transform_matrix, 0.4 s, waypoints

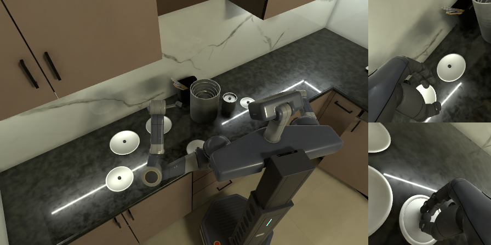R 565 -473 24, 0 0 -100, 100 -4 0, 12, tips 15 30 125, 24 55 127, 6 59 126, -10 40 66, -21 39 60. L 398 409 338, 0 0 -100, -100 0 0, 33, tips 15 -22 125, 24 -71 125, 6 -71 126, -10 -40 66, -21 -39 59. Base. Camera -465 487 1321, 63 -15 -77, -26 -97 -2
right matrix: 0.042 0.999 -0.001 0.565 0.999 -0.042 0.001 -0.473 0.001 -0.001 -1.000 0.024; gripper: 0.012; thumb: 0.015 0.030 0.125; index: 0.024 0.055 0.127; middle: 0.006 0.059 0.126; ring: -0.010 0.040 0.066; little: -0.021 0.039 0.060
left matrix: 0.003 -1.000 0.000 0.398 -1.000 -0.003 -0.001 0.409 0.001 0.000 -1.000 0.338; gripper: 0.033; thumb: 0.015 -0.022 0.125; index: 0.024 -0.071 0.125; middle: 0.006 -0.071 0.126; ring: -0.010 -0.040 0.066; little: -0.021 -0.039 0.059
base: 0.000 0.000 0.000

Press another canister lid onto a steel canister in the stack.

right matrix: 0.042 0.999 -0.002 0.564 0.999 -0.042 0.002 -0.473 0.002 -0.002 -1.000 0.024; gripper: 0.000; thumb: 0.017 0.050 0.118; index: 0.022 0.045 0.122; middle: 0.005 0.050 0.121; ring: -0.010 0.040 0.062; little: -0.020 0.039 0.055
left middle: 0.006 -0.071 0.125; ring: -0.010 -0.040 0.065
